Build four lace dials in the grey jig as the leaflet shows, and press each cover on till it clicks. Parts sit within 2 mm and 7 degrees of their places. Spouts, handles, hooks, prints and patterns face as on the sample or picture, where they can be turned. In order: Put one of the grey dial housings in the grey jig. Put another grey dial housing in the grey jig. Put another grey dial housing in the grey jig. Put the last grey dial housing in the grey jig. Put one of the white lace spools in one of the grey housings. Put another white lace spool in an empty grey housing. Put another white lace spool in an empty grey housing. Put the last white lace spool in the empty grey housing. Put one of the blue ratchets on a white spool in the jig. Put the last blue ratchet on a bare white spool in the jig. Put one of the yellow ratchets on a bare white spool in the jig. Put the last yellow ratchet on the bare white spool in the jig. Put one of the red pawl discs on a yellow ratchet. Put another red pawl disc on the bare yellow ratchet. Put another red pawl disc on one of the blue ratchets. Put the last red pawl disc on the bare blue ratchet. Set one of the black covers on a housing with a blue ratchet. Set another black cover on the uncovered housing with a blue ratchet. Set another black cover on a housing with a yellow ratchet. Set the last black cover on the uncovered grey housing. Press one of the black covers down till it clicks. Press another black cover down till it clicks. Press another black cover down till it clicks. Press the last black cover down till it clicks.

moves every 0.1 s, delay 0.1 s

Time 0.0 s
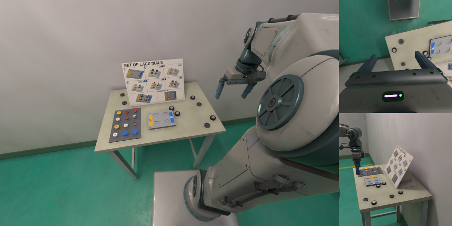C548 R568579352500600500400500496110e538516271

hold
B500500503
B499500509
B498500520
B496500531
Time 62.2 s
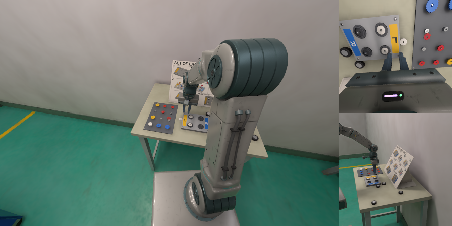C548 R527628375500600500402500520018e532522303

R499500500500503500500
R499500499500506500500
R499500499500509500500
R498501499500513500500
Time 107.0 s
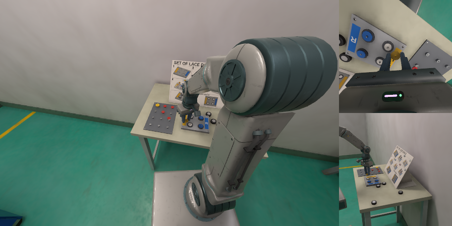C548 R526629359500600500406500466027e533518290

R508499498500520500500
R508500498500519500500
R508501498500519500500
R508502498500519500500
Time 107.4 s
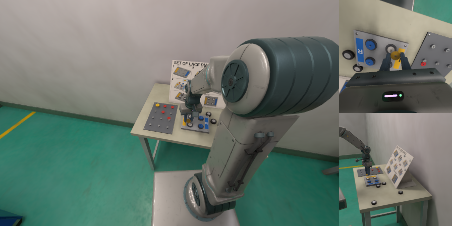C548 R529629358500600500400500493027e534518289

R508503498500519500500
R507504498500516500500
R505505499500512500500
R503506499500507500500
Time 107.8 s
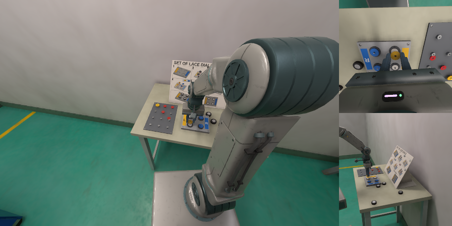C548 R532631357500600500401500517027e534518289

R501506500
R500505500500501500500
R500503500
hold
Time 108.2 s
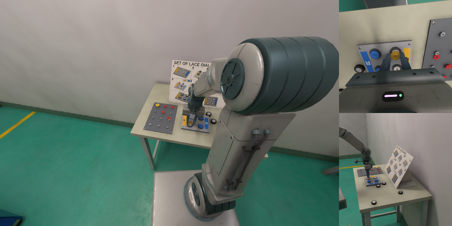C548 R532633357500600500402500520027e534518290

hold
R500500500
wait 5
R500503500
R500506500
R500508500
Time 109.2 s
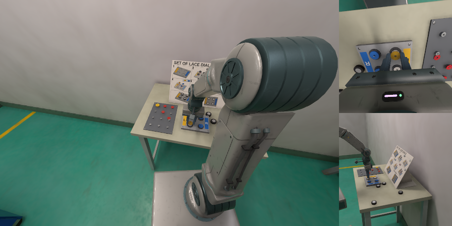C548 R532634357500600500402500519027e534518291

R500506500
R500504500
R500503500
hold
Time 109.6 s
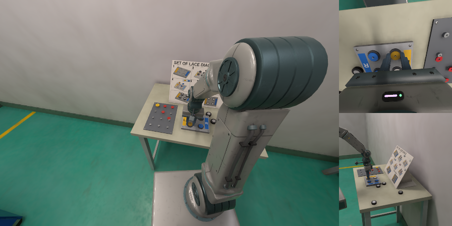C548 R532636357500600500402500519027e533518293

hold
hold
hold
hold
R500500500500500500515
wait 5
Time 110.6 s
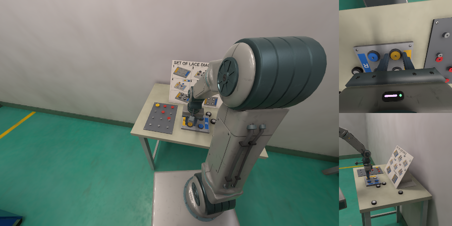C548 R532636357500600500402500519042e533518293

R499497500
R498491501
R492486506
R482487515
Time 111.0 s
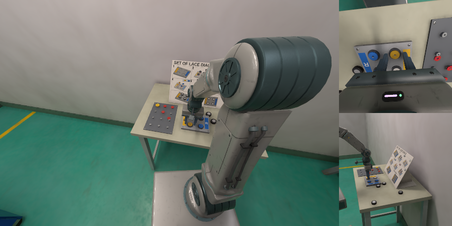C548 R530633358500600500402500520042e533518292

R472491523
R465496528
R462498531
R461500532
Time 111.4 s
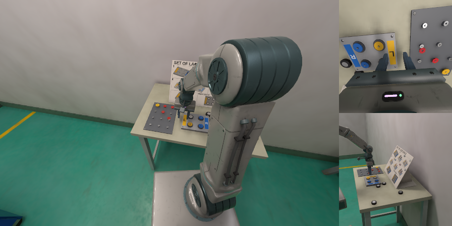C548 R517630369500600500402500520042e529521300

R461501532500500500500
R461501532
R461500532
R461500532
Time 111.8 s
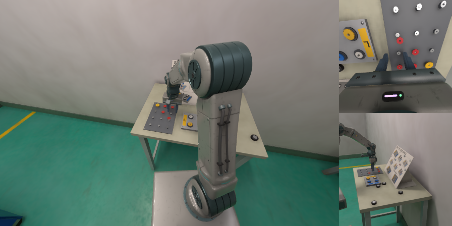C548 R501631383500600500402500520042e522526311

R462501531
R462501532
R464503529
R469505525
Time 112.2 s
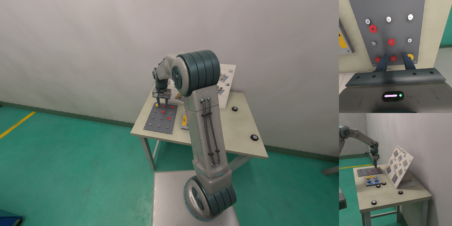C548 R485631396500600499402500520042e514535323

R479508518
R489511510
R496511503
R499509500
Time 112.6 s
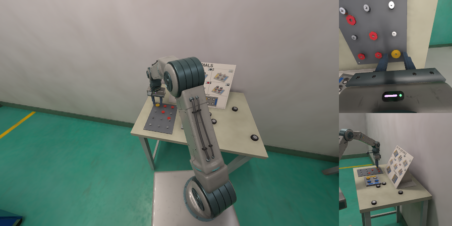C548 R479635401500600500402500520042e510540328

R500506500
hold
R500502500
hold
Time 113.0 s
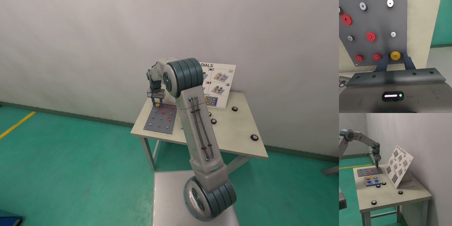C548 R479637401500600500402500520042e510540328

hold
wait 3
R501499500500500500480
hold
hold
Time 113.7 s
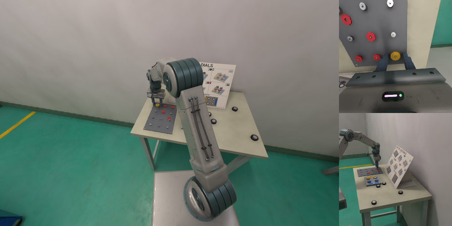C548 R479637401500600500402500520027e510540328

hold
R500496500
R501489499
R509484496
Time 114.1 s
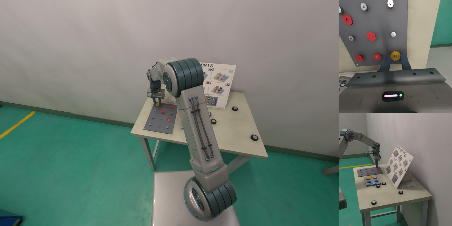C548 R480635401500600500402500520027e510540327

R522482490
R535486484
R544491479
R549497476
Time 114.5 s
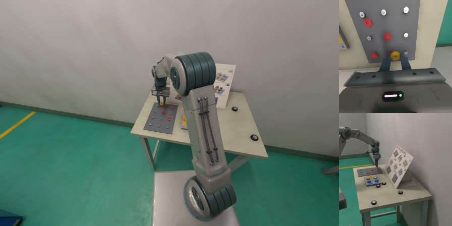C548 R492629395500600500402500520027e517532320

R550499475
R550499475
R550499476
R550500476
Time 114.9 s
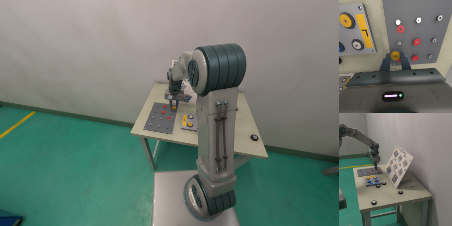C548 R513629384500600500402500520027e526525311

R550500476
R546501477
R539503481
R526507487
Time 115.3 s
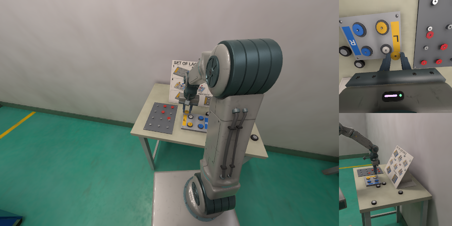C548 R532630375500600500402499520027e533522303

R513509494
R504508498
R501505500
hold
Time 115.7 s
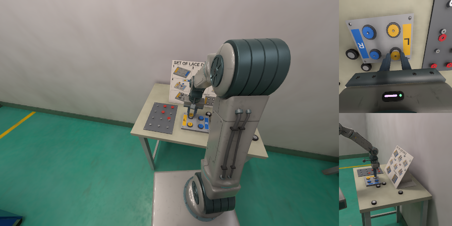C548 R535633373500600500402500520027e534522303

R500501500
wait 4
R500503500
R500506500
R500507500
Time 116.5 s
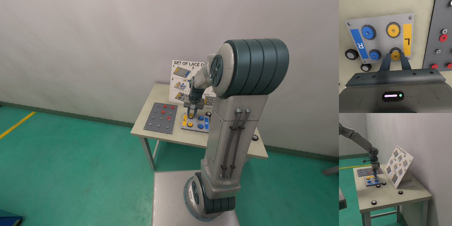C548 R535634373500600500402500520027e533522304

R500506500
R500504500
R500502500
R500501500
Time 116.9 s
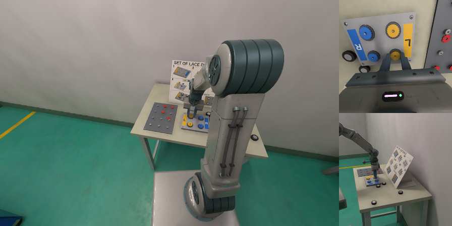C548 R535636373500600500402500520027e533523306

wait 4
R500501500500500500510
hold
hold
hold
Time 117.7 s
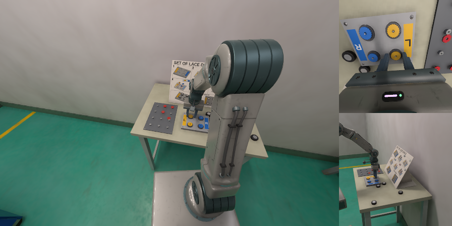C548 R535637373500600500402500520037e533523306

R499496500
R498490500
R490486500
R477487500
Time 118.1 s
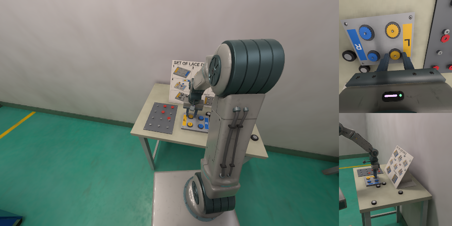C548 R534634373500600500402500520037e533522304

R464491499
R455495499
R451498498
R450500498
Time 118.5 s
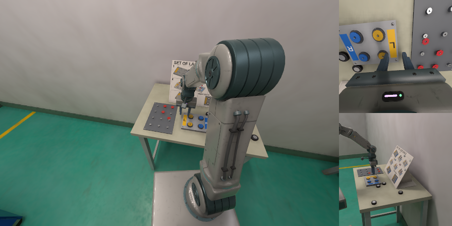C548 R519631373500600500402500520037e528522303

R454502498
R462505499
R475508499
R488509500
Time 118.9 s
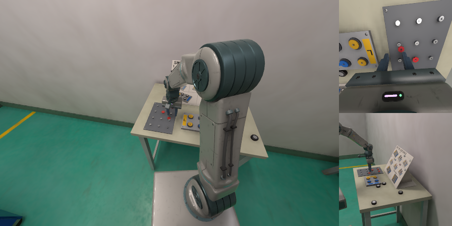C548 R502632372500600500402500520037e523523305

R496507500
R499504500
R500502500
hold
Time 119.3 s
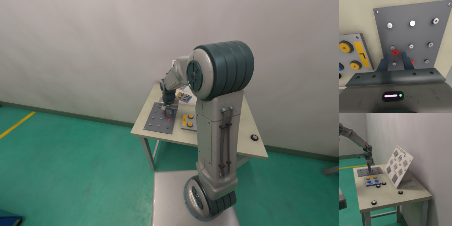C548 R499634372500600500402500520037e523524306

hold
hold
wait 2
R500502500
R500505499
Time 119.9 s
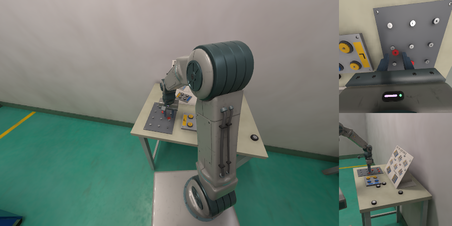C548 R500635372500600500402500520037e523524306

R500508499
R500509499
R500508499
R501506499
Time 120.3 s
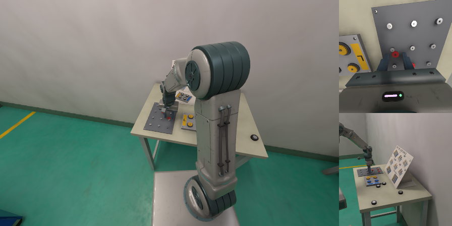C548 R499638372500600500402500520037e522525308

R501504500
hold
hold
hold
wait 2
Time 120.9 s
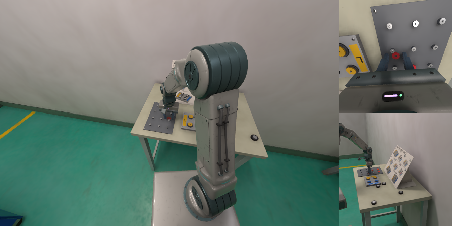C548 R500639372500600500402500520037e522525309

hold
R500500500500500500477
hold
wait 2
R500496500
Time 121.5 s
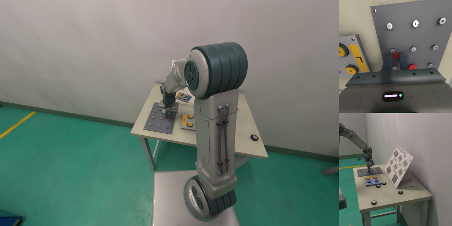C548 R500639372500600500402500520020e522525309

R500489500
R505482497
R515477493
R529479487
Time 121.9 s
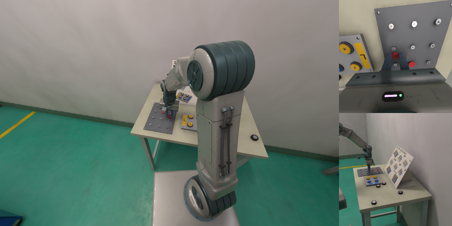C548 R502633371500600500402500520020e524523304

R540486482
R547494479
R550498478
R546501480
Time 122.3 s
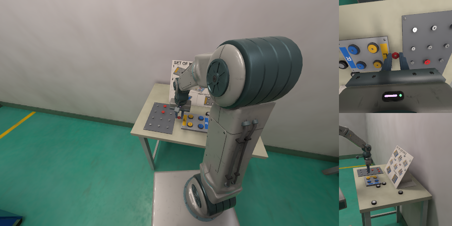C548 R520629362500600500402500520020e531519293

R538504483
R526507488
R513509494
R504508499
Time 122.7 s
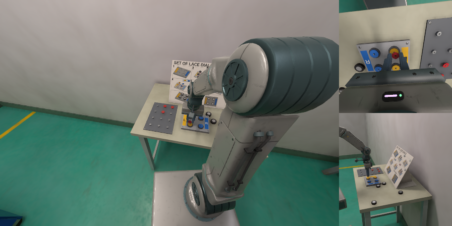C548 R532632357500600500402500520020e534518290

R500505500
R500502500
hold
hold
hold
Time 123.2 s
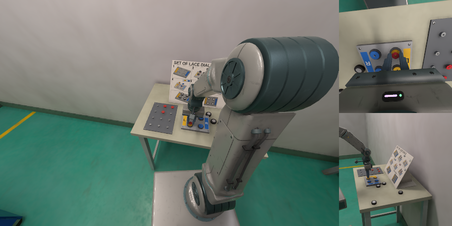C548 R532633357500600500402500520020e534518291

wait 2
R500502500
R500504500
R500506500
R500505500
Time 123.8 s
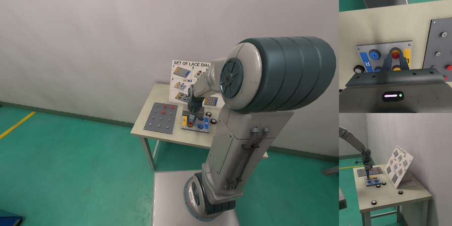C548 R532635357500600500402500520020e534518292

R500503500
R500502500
hold
hold
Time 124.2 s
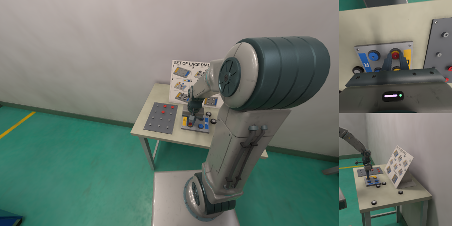C548 R532636357500600500402500520020e534518292

hold
hold
hold
R500500500500500500514
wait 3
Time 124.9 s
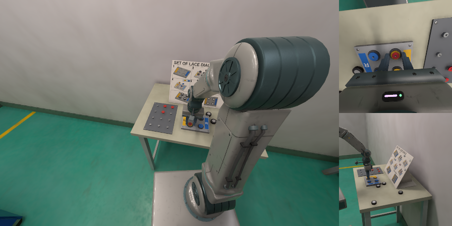C548 R532636357500600500402500520034e534518292

R499496501
R498491502
R494488509
R487489519
R480493530
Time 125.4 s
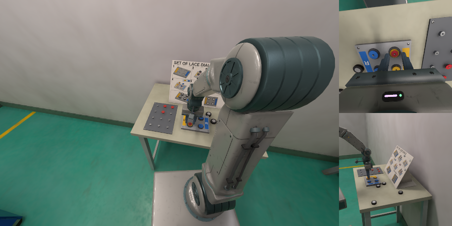C548 R530632360500600500402500520034e533519293

R475497536
R473500539
R472501540
R473501540
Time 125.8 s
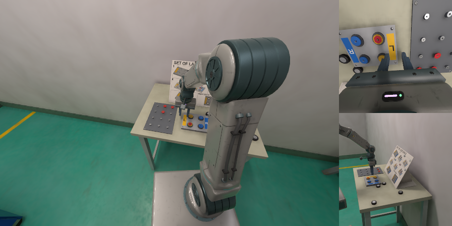C548 R520631375500600500402500520034e529523306

R473501540
R474503537
R478505531
R484508522
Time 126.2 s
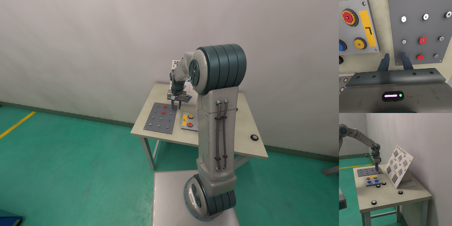C548 R509631391500600499402500520034e523530318

R492511511
R498511504
R500509501
R500506500
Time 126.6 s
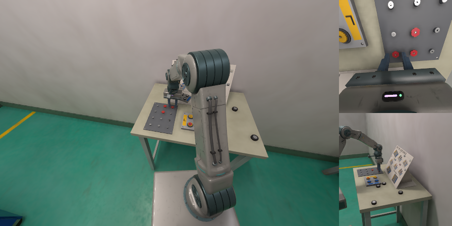C548 R506636395500600500402500520034e522533322

R500503500
R500501500
hold
hold
hold
